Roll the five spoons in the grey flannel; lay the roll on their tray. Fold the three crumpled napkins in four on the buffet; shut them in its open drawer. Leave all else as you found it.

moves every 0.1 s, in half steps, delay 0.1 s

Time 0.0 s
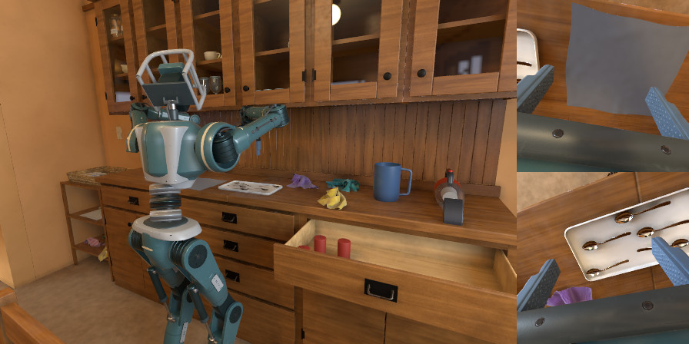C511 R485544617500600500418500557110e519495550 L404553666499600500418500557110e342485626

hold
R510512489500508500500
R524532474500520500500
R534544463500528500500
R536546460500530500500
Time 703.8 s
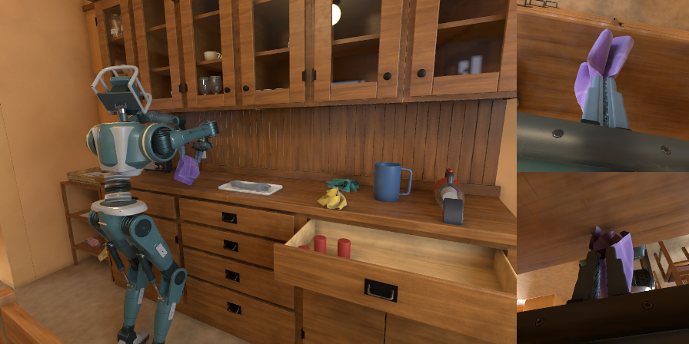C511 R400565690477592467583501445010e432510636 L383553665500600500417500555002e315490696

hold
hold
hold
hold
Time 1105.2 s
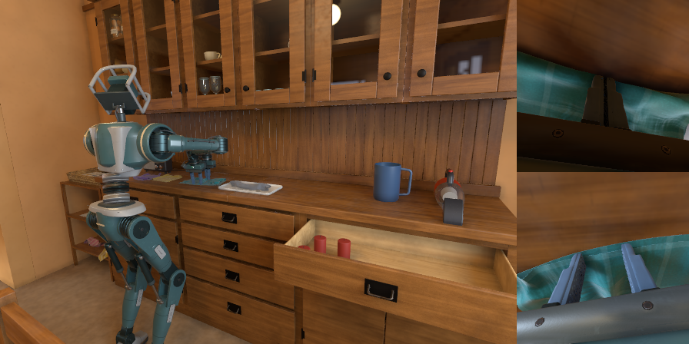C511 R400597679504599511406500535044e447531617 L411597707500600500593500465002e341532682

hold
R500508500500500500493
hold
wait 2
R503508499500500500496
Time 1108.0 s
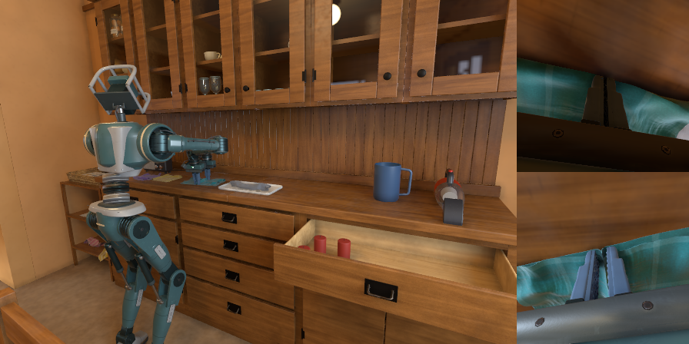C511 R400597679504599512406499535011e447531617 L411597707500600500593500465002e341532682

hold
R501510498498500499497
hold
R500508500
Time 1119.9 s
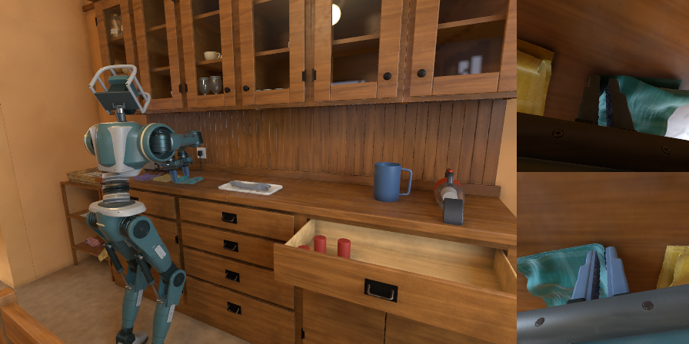C511 R362595693516599502407514534009e408523644 L373594722513599495593486465009e294532704

R497498501500500500516 L497498501500500500511
R496496503 L495496502
R496494503500500500504 L496494503500500500504
R496488500 L497490501
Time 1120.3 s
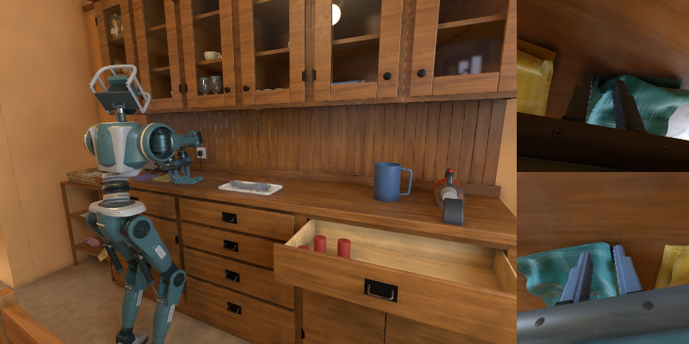C511 R361594693516599502407514534026e408523644 L372594722513599495593486465026e293532704

R497482501500500500504 L497482501500500500504
R497470501 L497470501
R500462500500500500504 L499462502500500500504
R500462500 L500462500
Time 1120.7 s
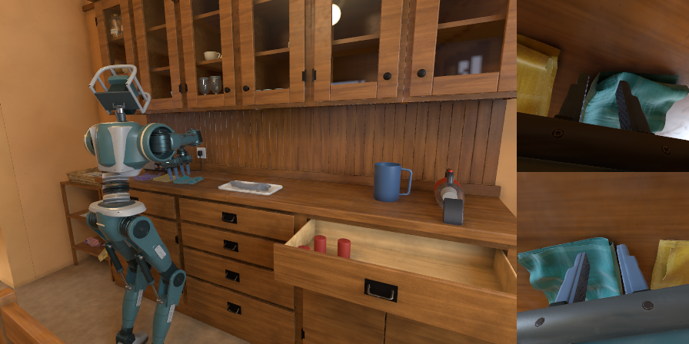C511 R360590694516599502407514534034e408521644 L372590722513599495592486465034e292531704

R500468500 L501466498e501476503
R500480500 L500480500e497486501
Le502494501
hold
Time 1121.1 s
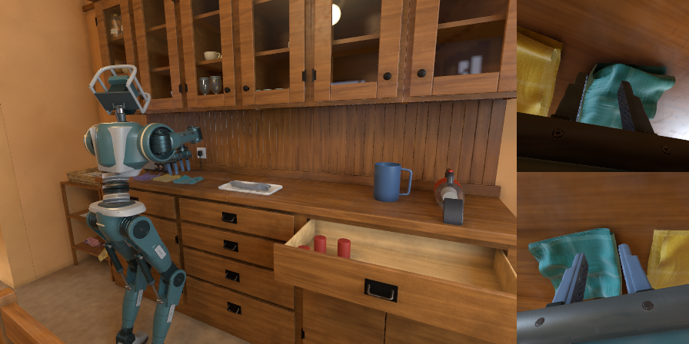C511 R360583694515599503407514534038e408518644 L372583722513599496592486465038e292527704

hold
R500500500499500502503 L495500502500500500503
R502500501 L487498504
R503500504498500504500 L475496510501502503500
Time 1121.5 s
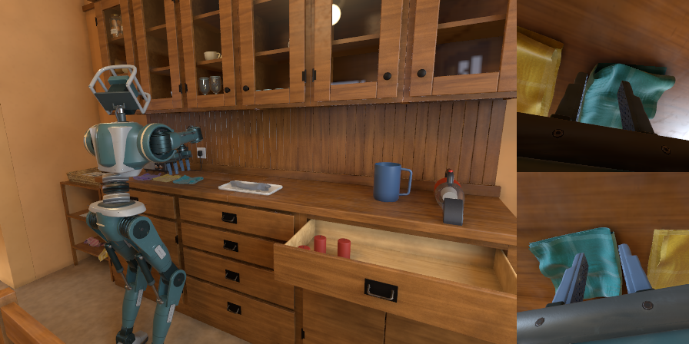C511 R360583694515599502407513534039e408518644 L371583722513599495592486465040e292527704

R503498504498500504500 L466494514502504505500
R504496506499502506500 L456492520504504506500
R505496507500502509500 L444492526504504506500
R504496509499500511500 L431490530503506508500
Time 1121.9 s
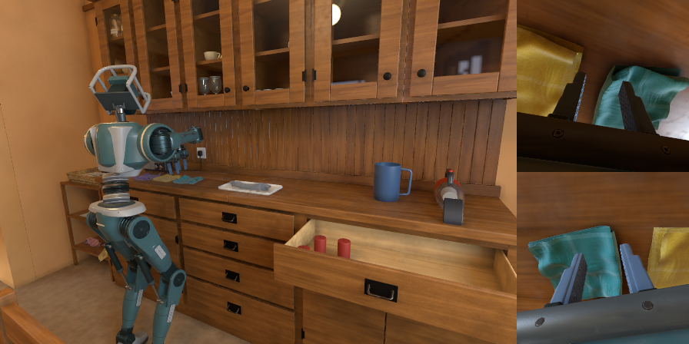C511 R361583695512599501407511535041e409518644 L364582725510599497592489462041e287526705

R506496510499500511500 L422488535504508511500
R508496511498500513500 L416486538504508511500
R506496510498502513500 L414488537504506509500e447482494
R505496512 L412490536504506506500
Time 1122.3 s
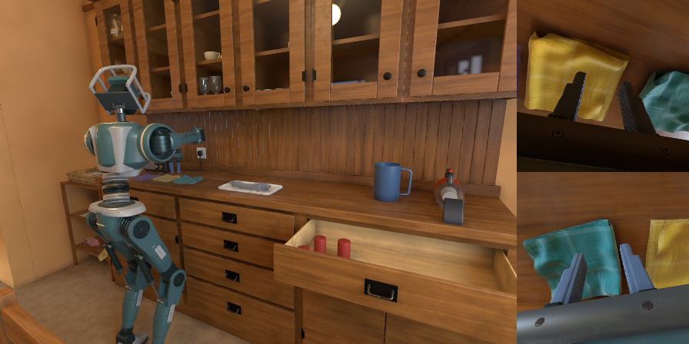C511 R363582697504600500406503535041e413519643 L348580733503600499590497458041e277524704

R505498512499500502500 L410494536
R504500513 L411498534499504502500
R504500513 L411500534499504502500
R505500512 L413498535500504500500
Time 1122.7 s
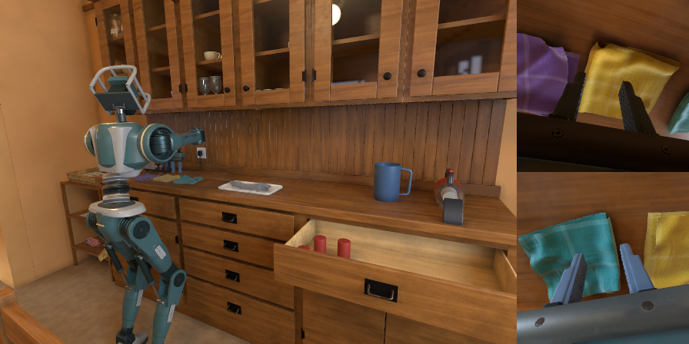C511 R364581699500600500406500535041e412520643 L329578741500600500589500454041e264522701

R505500512 L414498533500504500500
R505500512 L414498533e456494480
R505500512 L419498531500502500500e462494481
R504500511 L427498528500504500500e470496485
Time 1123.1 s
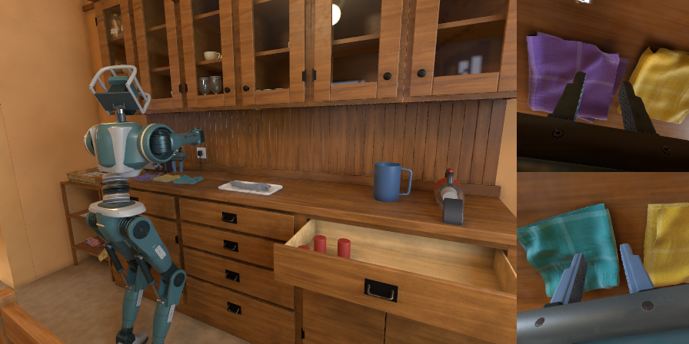C511 R365581702500600499406500535041e411520643 L310578748500600500588500452041e254522697

R503502508 L437500522
R503500508 L450500520
R504500506 L461498516
L474500512502502501500
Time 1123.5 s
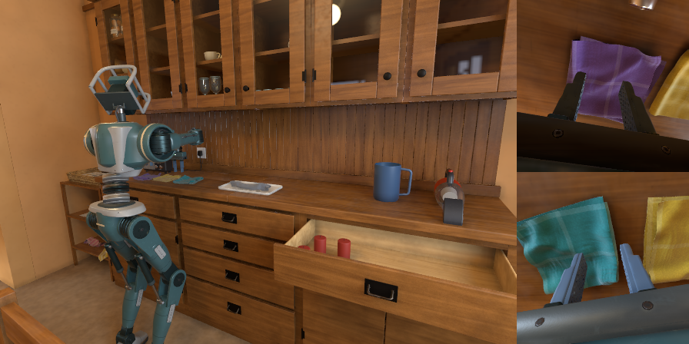C511 R366582704500600500406501535041e410520644 L296577753500600499587499450041e249522695

R501500503 L483500507
L492500503
hold
hold
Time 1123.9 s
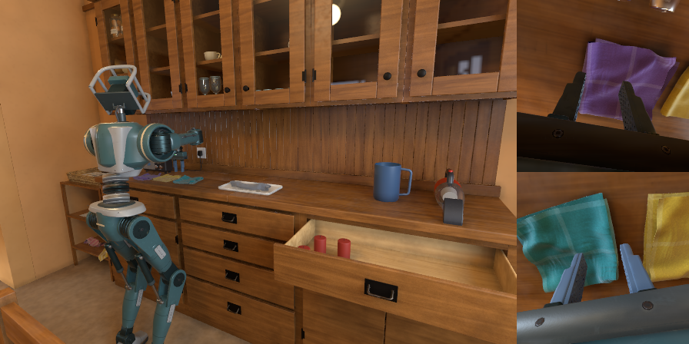C511 R366582704500600500406500535041e409521644 L292577755500600500586500450041e248522694

R499502502500500500497 L497504496
R500506504500502500500 L492510494
R501512507500504500500 L485518490
R501516512500504500500 L479524487
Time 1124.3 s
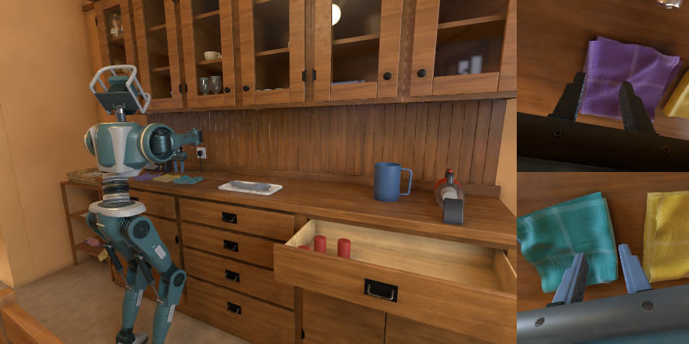C511 R366582705500600500407500536038e409521644 L291579754500600500586500450041e247522693

R501520516500506500500 L475530483500498500500
R502522519502508501500 L472534479
R503520517502506501500 L471532481500498500500
R503516513500506500500 L477526484
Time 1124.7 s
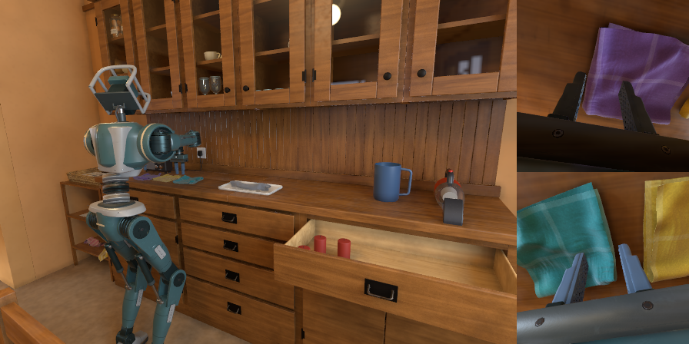C511 R366587709500600500409500541038e406523645 L285585750500600500587500450041e242524690

R500512509 L486518488
R501508507500502500500 L490512493
hold
L498502499
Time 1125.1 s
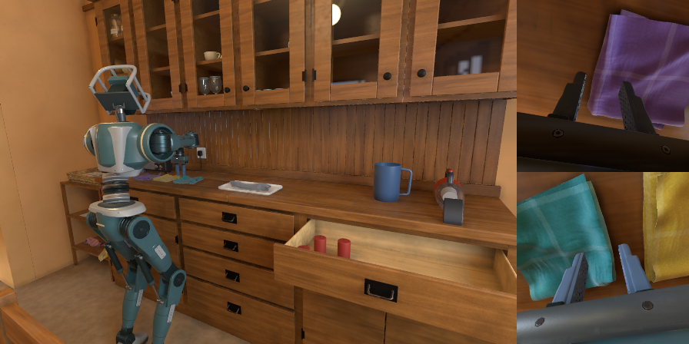C511 R367589710500600500410500543038e403525645 L282589748500600500587500451041e238525687

hold
hold
R500504500 L500504500
R499510502 L500508500
R499516502 L499514502
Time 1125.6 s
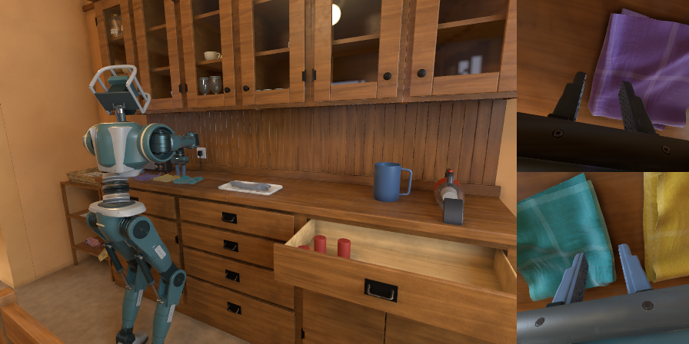C511 R367590710500600500410500543038e403525645 L282590748500600500587500451041e238525687

R498518499502500501500 L499518502
R500518500 L500518500
R500518500 L500518500
R500514500 L500516500
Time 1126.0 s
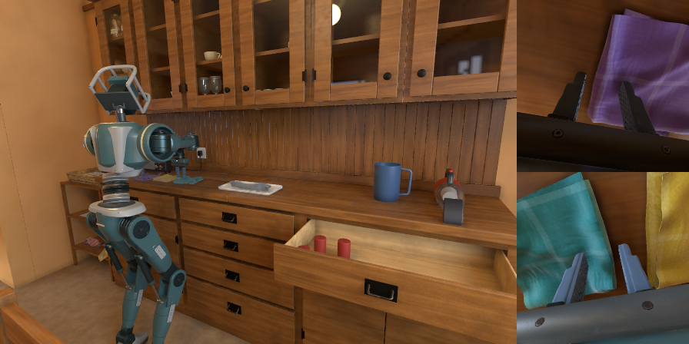C511 R367593711500600500410499543038e403527645 L282593748500600500587500451041e239526687

R500512500 L500512500
L500506500
hold
hold
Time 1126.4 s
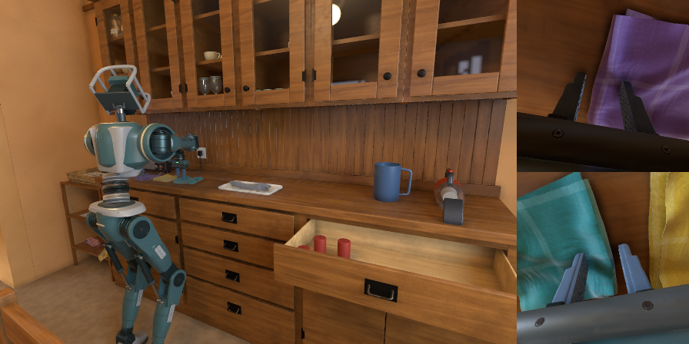C511 R367595711500600501410499543038e403529645 L282595748500600500587500451041e239526688

hold
R500502500 L500502500
hold
R500504500 L500504500
R500504500 L500504500
R500504500 L500504500
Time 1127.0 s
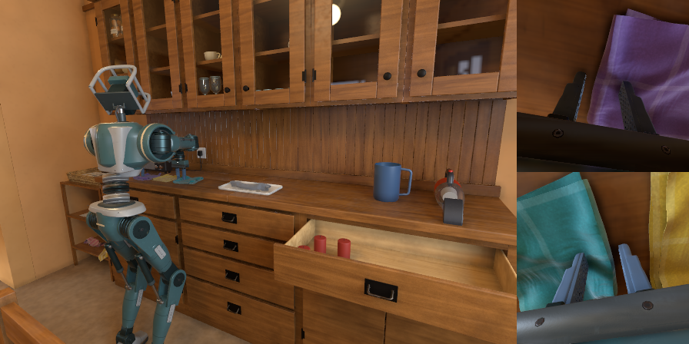C511 R367596711500600501410499543038e402529645 L282596748500600500587500451041e239527688

R500504500500500500496 L500504500500498500495
R500504500 L501504498
R503504499500500500495 L503502499499500502494
R505504498 L504502497
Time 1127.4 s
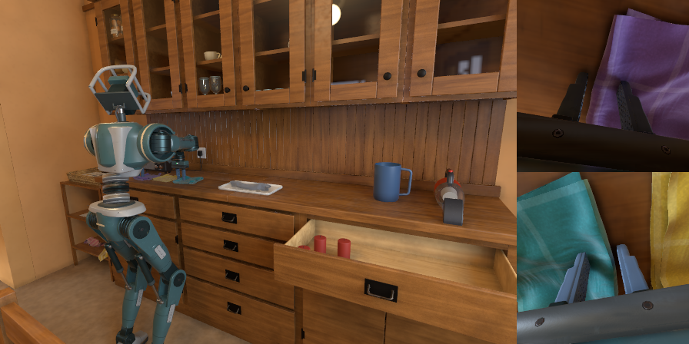C511 R367597710500600500410499543030e402529645 L282597748500600500587500451031e239527688

R505504498500500500496 L505504498500500500496
R505504498 L504504497
R504504497500500500493 L504504497500500500493
R505504498 L505504498
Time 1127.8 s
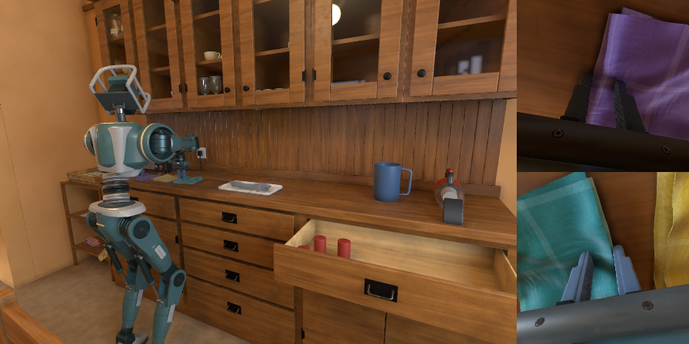C511 R368597710500600501410499543021e403530645 L283597747500600500587500451022e239527688

R505504498500500500497 L505504498498500499496
R505504498 L504504496
R505504498500502500494 L504504496500500500494
R505504498 L505504498
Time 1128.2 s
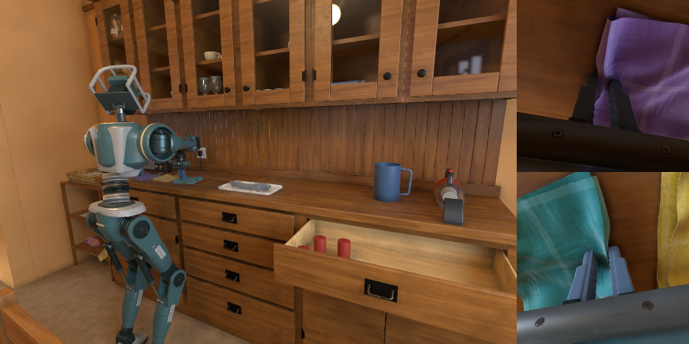C511 R368597710500600501410499543012e405529645 L284597747500600500587500451012e240527688

R505504498500500500497 L505504498500500500497
R505504498 L505504498
R507504499498500499497 L504504496500500500497
R508504497 L504504496
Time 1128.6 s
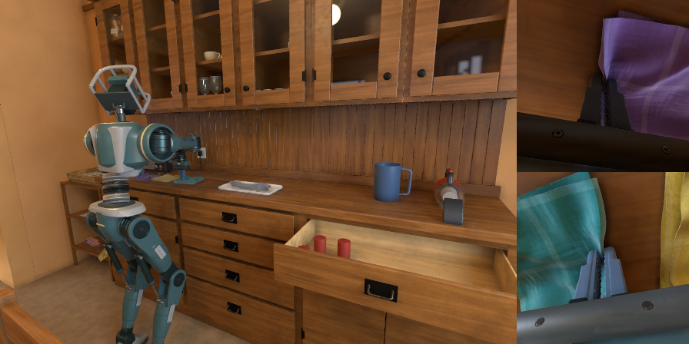C511 R369597709500600501410499543004e406529644 L285597746500600500587500451002e240527688

R506504496 L504504497
R505504498
R503504499500500500497 L503504499497502501497
R502504501
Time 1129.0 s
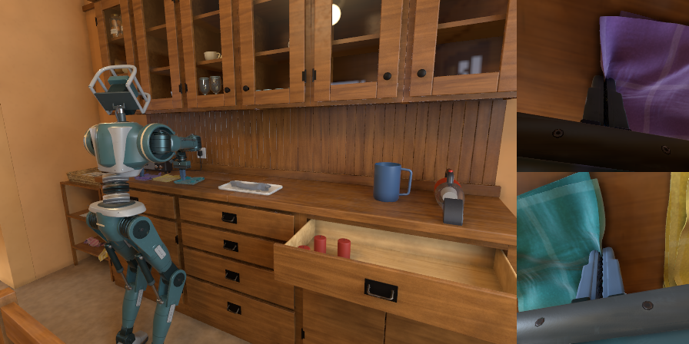C511 R370597709500600500410500543003e406529644 L285597746500600500587500451002e240527688

L500504500500500500500
L500504500
hold
hold
L500500500500500500510
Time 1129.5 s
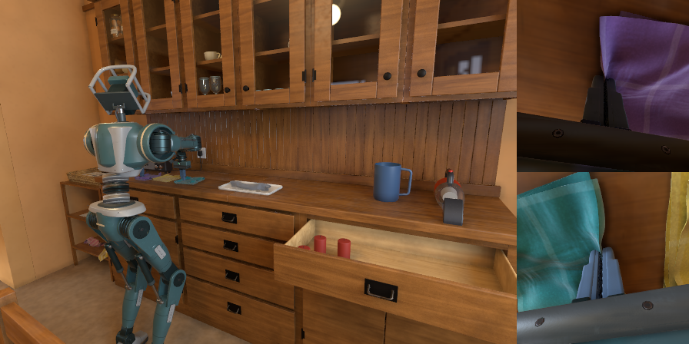C511 R370597709500600501410500543003e407529644 L285597746500600500587500451002e240527688

L500498500500500500516
L503492499
L504488497500500500512
L505488498
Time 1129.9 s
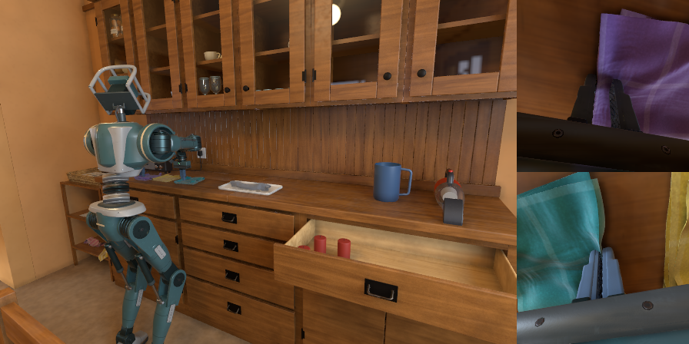C511 R370597709500600500410500543003e407529644 L286596746500600500587500451022e240527688

L506492496500500500508
L509496496
L508500497
L508502497
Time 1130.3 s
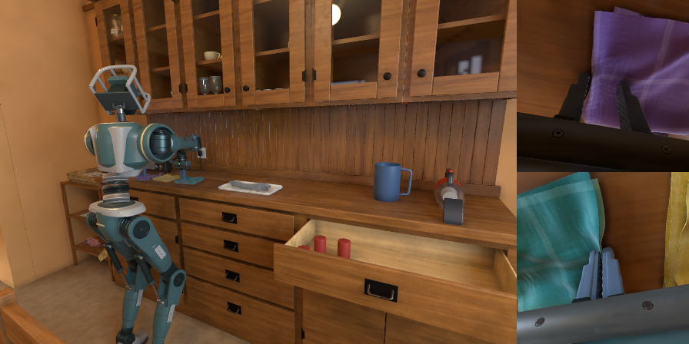C511 R370597709500600500410500543003e407529644 L287594745500600500587500451033e239526688

L505504498
L503508499
L500512500
L500510500
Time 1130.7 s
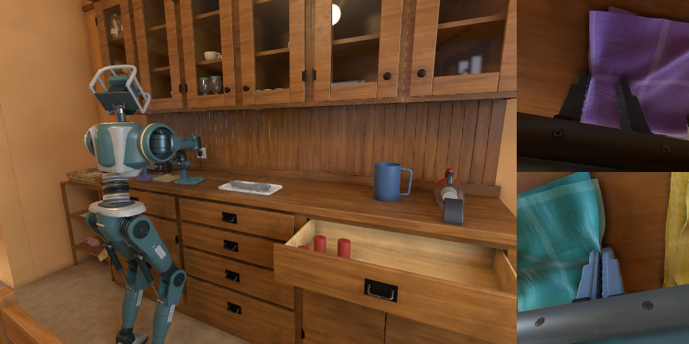C511 R370597709500600500410500543003e407529644 L288595744500600500587500451033e240527688

L500506500
L500504500
hold
hold
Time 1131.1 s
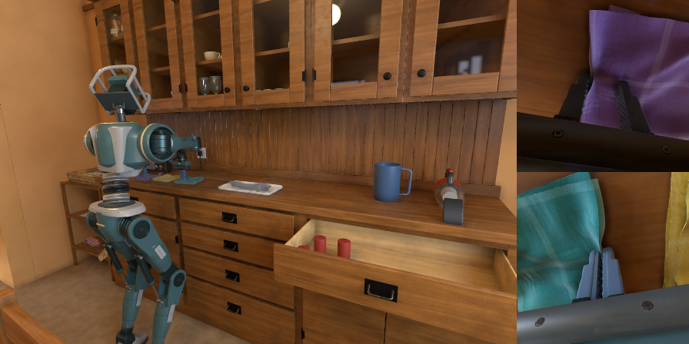C511 R370597709500600500410500543003e407529644 L288597744500600500587500451033e240527688

hold
hold
L499504502
L499506502
L502508501
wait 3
L500506500
hold
hold
L500506500500500500494
L503506499
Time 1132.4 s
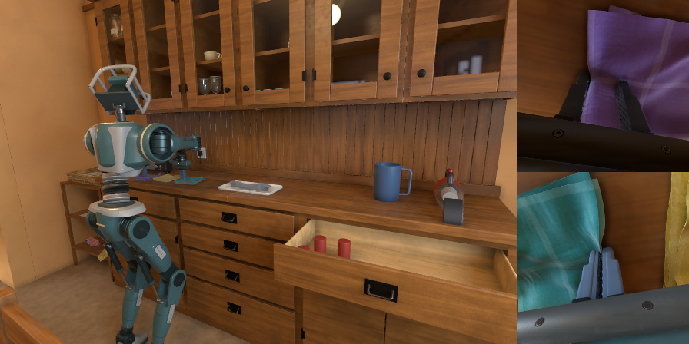C511 R370597709500600501410500543003e407529644 L288597744500600500587500451033e240527688

L504506497499500502493
L504506497499500502496
L503506499499500502493
L504506497
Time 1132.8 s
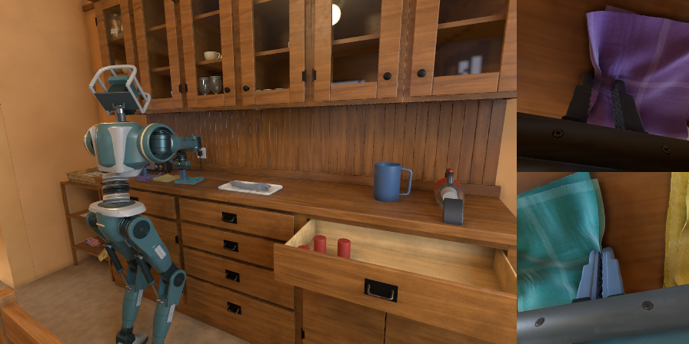C511 R370597709500600501410500543003e407529644 L289597744500600500587500451024e240527689

L504506497500500500495
L504508497
L504508497500500500495
L504506497
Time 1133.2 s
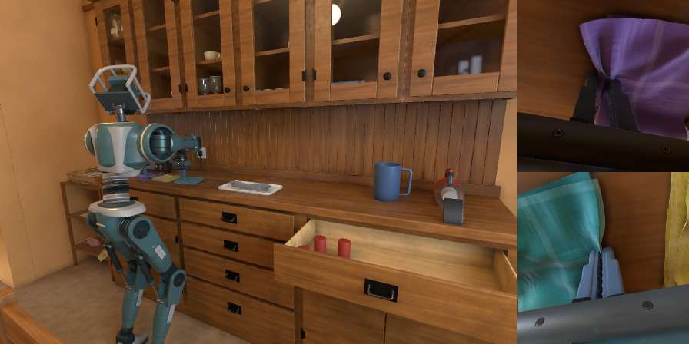C511 R370597709500600501410500543003e407529644 L289597744500600500587500451015e240527689

L504506497499500502497
L504506497
L504508497500500500497
L506506496
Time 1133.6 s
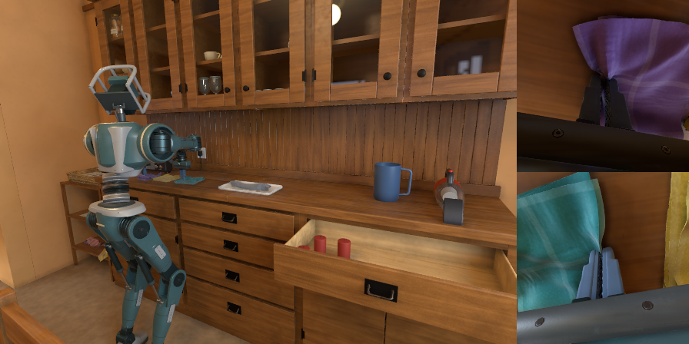C511 R370597709500600501410500543003e407529644 L290597743500600500587500452007e240527689

L504506496497500501497
hold
hold
L500508500
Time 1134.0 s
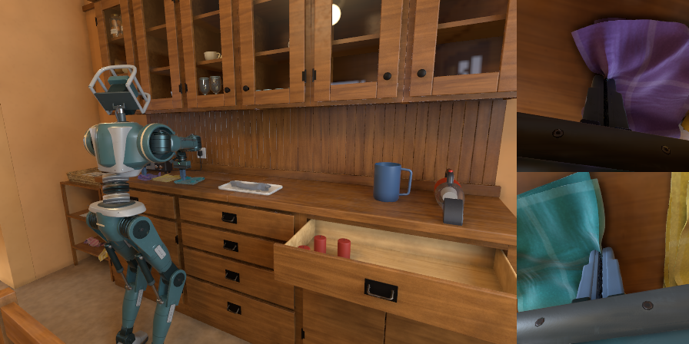C511 R370597709500600501410500543003e407529644 L291597743500600500587500451002e241528689

hold
hold
hold
L501506498
hold
L500504500
hold
L500502500500500500510
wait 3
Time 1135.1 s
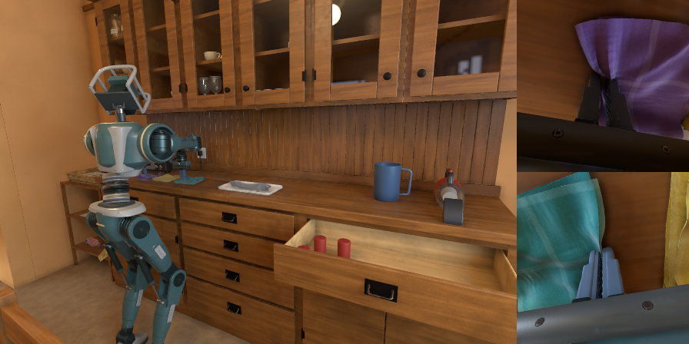C511 R370597709500600501410500543003e407529644 L291597743500600500587500451012e241528689

L499504502500500500506
L496504503
L494502504500500500506
L493502505
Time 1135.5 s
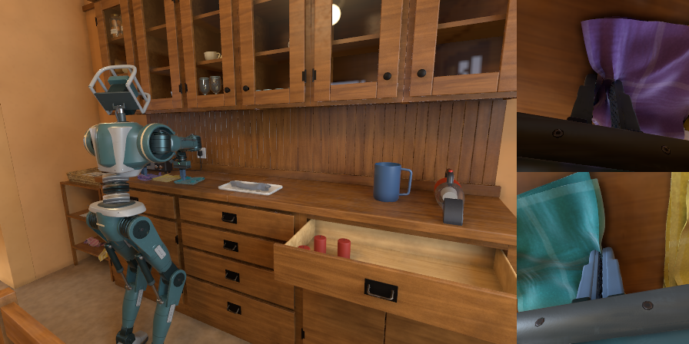C511 R370597709500600501410500543003e407529644 L290597743500600500587500451018e241528689

L494502504500500500506
L494502504
L494502504500500500506
L494502504
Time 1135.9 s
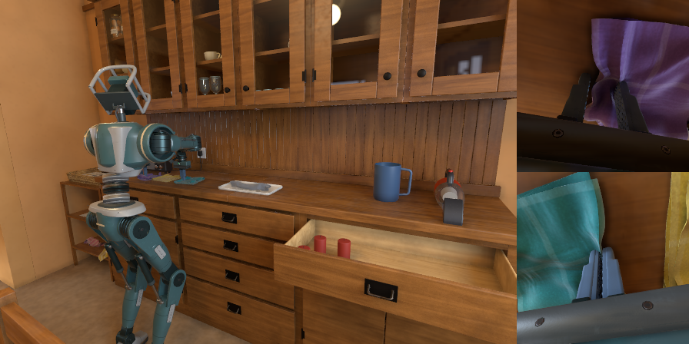C511 R370597709500600501410500543003e407529644 L289597744500600500587500451030e240528689

L496502503
L496502504
L496502504
L497502501
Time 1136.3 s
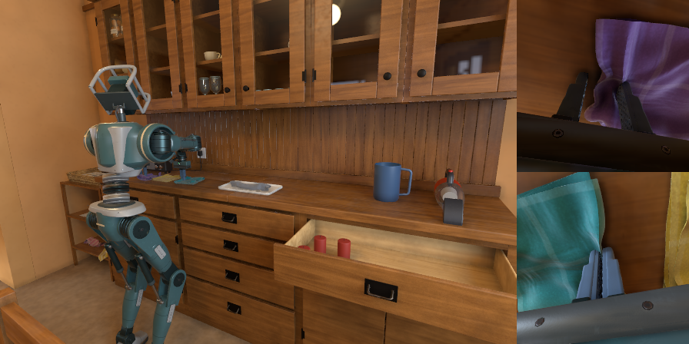C511 R370597709500600501410500543003e407529644 L288597744500600500587500452036e240528688

hold
hold
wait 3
L499498502500502500503
L499492502500502500514
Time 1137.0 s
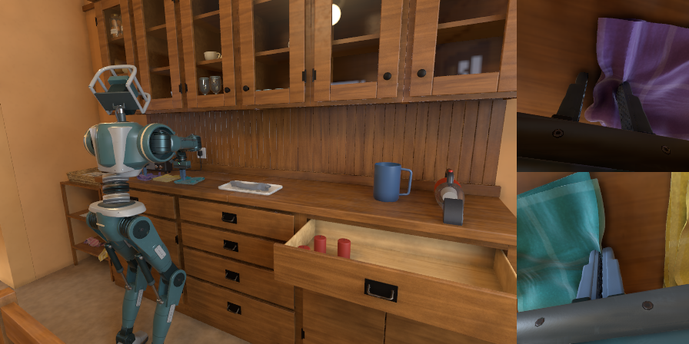C511 R370597709500600501410500543003e407529644 L288597744500600500587500452036e240527688

L500484500500500500500
L500478500
L496476503
L496478504
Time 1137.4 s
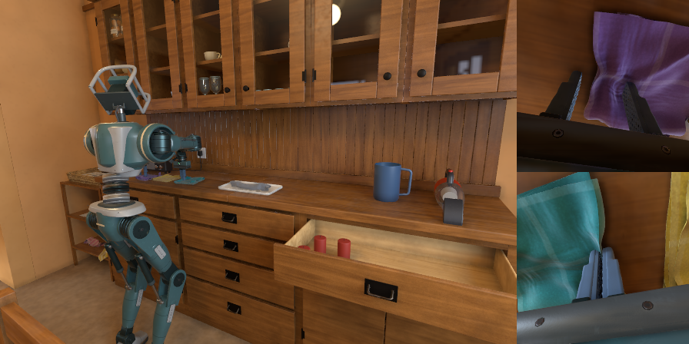C511 R370597709500600500410500543003e407529644 L287594744500600500587500451050e239527688

L496482504
L496488503
L499494502
L499498502
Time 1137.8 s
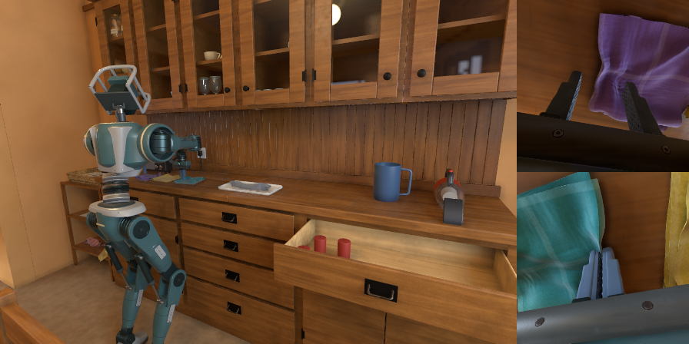C511 R370597709500600500410500543003e407529644 L286590745500600500587500451050e239526688

hold
hold
R501500498
R503494499
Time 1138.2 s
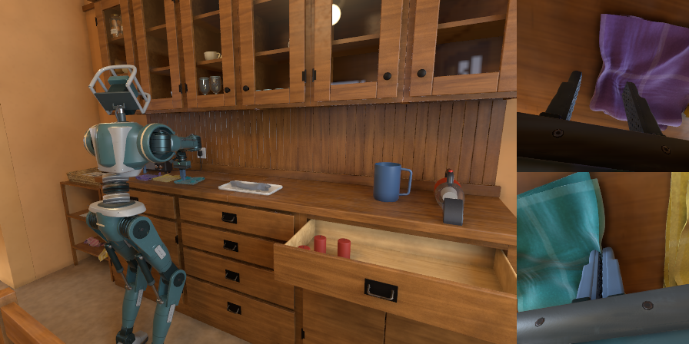C511 R370597709500600500410500543003e407529644 L286590745500600500587500451050e239526688

R505484498
R504478497
R505474494
R509472491
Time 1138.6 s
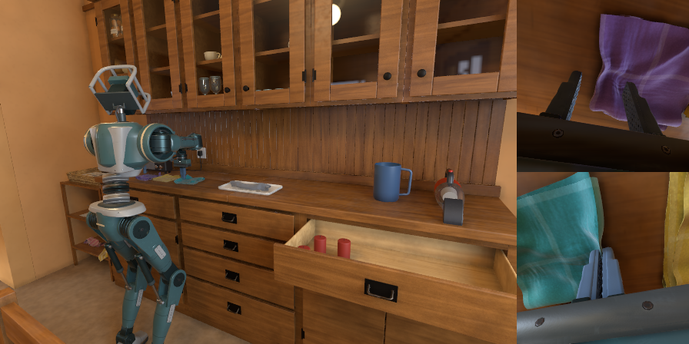C511 R371594708500600500410500543003e408528644 L286590745500600500587500451050e239526688

R512468486
R513466479499502502500
R515462479
R516462477
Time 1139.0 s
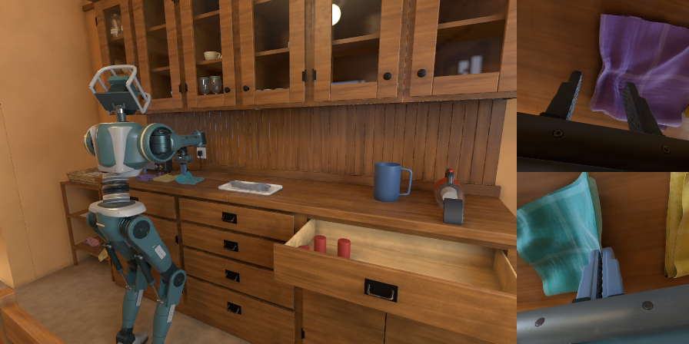C511 R374586705500600500410499544003e414524642 L286590745500600500587500451050e239526688

R513462478
R513462478
R514462476498502499500
R512464472
